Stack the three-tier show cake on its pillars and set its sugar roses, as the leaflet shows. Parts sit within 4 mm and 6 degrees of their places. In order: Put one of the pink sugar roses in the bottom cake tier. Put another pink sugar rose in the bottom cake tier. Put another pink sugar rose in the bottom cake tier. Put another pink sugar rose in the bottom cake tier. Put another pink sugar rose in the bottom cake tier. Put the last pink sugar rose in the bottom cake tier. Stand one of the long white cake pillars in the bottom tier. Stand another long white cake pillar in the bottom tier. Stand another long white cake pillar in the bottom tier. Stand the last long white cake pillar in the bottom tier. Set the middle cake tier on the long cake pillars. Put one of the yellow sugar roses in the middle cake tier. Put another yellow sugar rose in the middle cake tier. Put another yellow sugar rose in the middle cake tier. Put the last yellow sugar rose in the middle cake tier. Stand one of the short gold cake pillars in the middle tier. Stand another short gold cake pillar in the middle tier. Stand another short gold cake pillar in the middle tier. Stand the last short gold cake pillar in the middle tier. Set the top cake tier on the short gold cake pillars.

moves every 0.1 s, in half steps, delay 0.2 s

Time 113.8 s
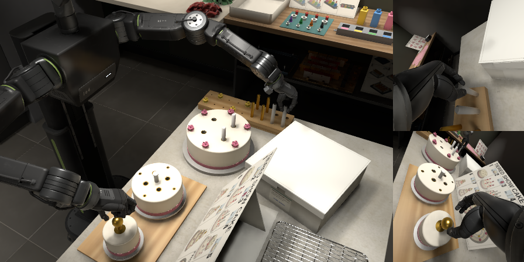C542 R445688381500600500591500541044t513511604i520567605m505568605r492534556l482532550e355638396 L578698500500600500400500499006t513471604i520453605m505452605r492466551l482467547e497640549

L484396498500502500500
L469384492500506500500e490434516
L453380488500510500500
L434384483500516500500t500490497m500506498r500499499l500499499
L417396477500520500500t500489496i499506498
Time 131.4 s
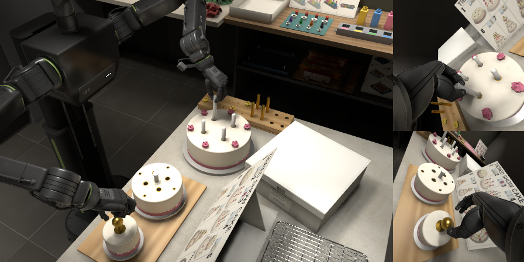C542 R445688381500600500591500540044t513511604i520567605m505568605r492534556l482532550e355638396 L513679492500600500419500559006t512471604i520453605m505452605r492464547l481465543e490616580

hold
hold
L501498504
hold
Lt501488496i499506498m500506498
L500500502
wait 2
L498512501
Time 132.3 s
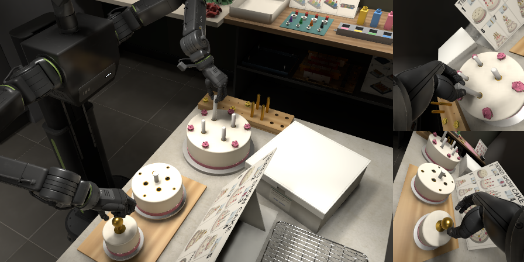C542 R445688381500600500591500540044t513511604i520567605m505568605r492534556l482532550e355638396 L513679492500600500419500559006t512471604i520453605m505452606r492464547l481465543e490616580

L495524503
L495534503
L495538503
L498540501
L498540501
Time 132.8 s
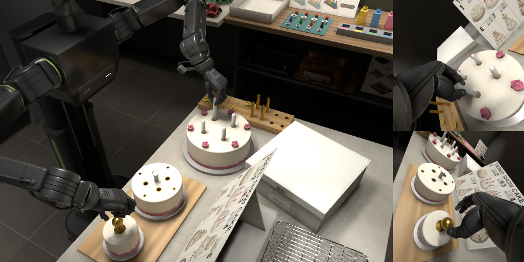C542 R445688381500600500591500540044t513511604i520567605m505568605r492534556l482532550e355638396 L513683492500600500420500559006t512471604i520453605m505452606r492464547l481465543e491618579

L499536504e507514489
L499532504t501491497i499505498m500505497
L499522504t500497499i500502499m500502499
Lt500501500i500499500m500499500
Li500498500m500498500
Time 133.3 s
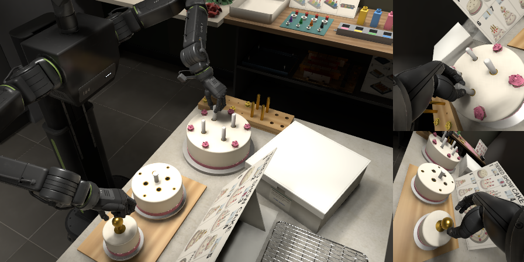C542 R445688381500600500591500541044t513511604i520567605m505568605r492534556l482532550e355638396 L512691492500600500419500559006t513471604i520453605m505452606r492464547l481465543e493621578

Lt500501500i500498500m500497500
Lt500502500i500497500m500497500
Lt500506500i500493500m500493500r500501501l500500501
hold
Lt500503500r500502505l501502504
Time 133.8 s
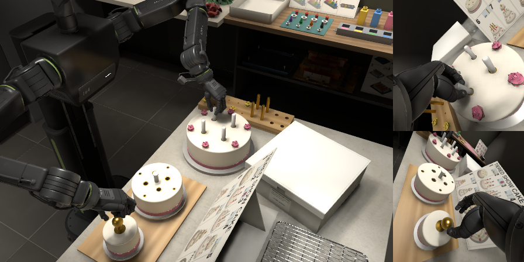C542 R445688381500600500591500540044t513511604i520567605m505568605r492534556l482532550e355638396 L512692492500600500420500559011t513474604i521450605m505449606r492464547l481465543e493622577

Lm500499500r500501504l500501503
Lt500499500l501501505
Li499500500r500500502
Ll501501503
Lr500500502l500500501
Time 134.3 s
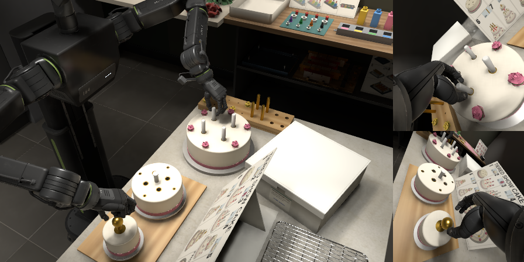C542 R445688381500600500591500540044t513511604i520567605m505568605r492534556l482532550e355638396 L512692492500600500420500559022t513478604i521444605m505443606r492466551l482466547e493622577

Ll500500501
Lr500500502
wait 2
L500478502t500506500i500494500m500495500
L498458500
L489442487500504500500
L476438471500510500500
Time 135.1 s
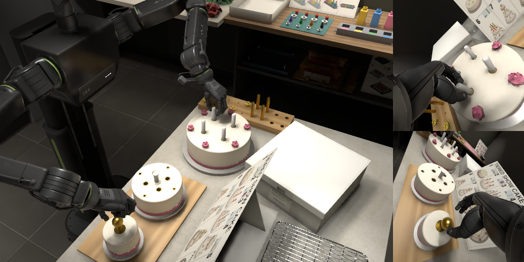C542 R445688381500600500591500540044t513511604i520567605m505568605r492534556l482532550e355638396 L512692492500600500420500559023t512478605i520443605m505443606r492466555l482467550e493622578

L457444442499520498500e494466457
L441452415499528496500e495464431
L428464395499534496500e498472411
L423476388499536496500e496480402
L422484385497538495500e495490400
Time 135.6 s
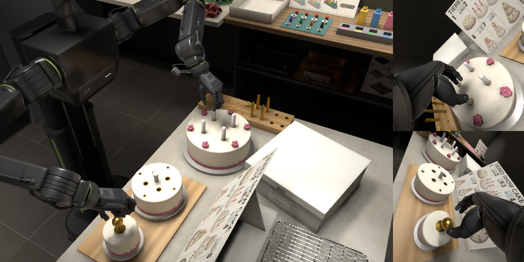C542 R445688382500600500591500540044t513511604i520567605m505568605r492534556l482532550e355638396 L507680483501600500425501567032t512483604i520438605m505439606r492466555l482467550e491615572

L420490385497538495500e491496397
L420494385497538495500e487502396
L420496385497538495500e483508397
L420502385497538495500e479516396
L420506385497538495500e475522397
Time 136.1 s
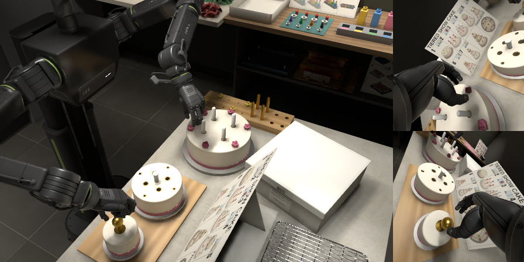C542 R445688381500600500591500540044t513511604i520567605m505568605r492534556l482532550e355638396 L491677459505600499446504584032t512483604i520438605m505439606r492466555l482467550e490612551

L419512387495538495500e469528395
L421520389495536497500e466536399
L427530397495534497500e466548405
L438540410497530497500e476568417
L459548440497520497500e492582442
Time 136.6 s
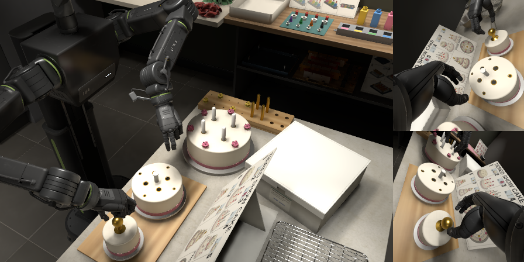C542 R445688381500600500591500540044t513511604i520567605m505568605r492534556l482532550e355638396 L474678434507600496471506595032t512483604i520438605m505439606r492466555l482467550e483616529

L479550470e504578468
L494536492498504500500e507554487
L498520501498502500500e505528497
Le501514496
hold
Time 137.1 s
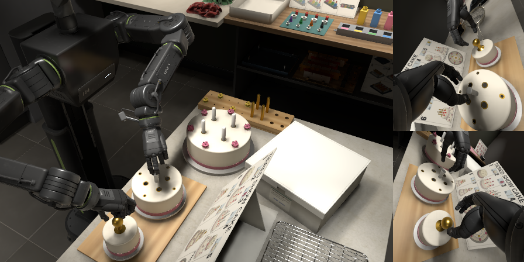C542 R445688381500600500591500540044t513511604i520567605m505568605r492534556l482532550e355638396 L465688421508600494484507599032t512483604i520438605m505439606r492466555l482467550e481629518

hold
hold
L501498504
hold
hold
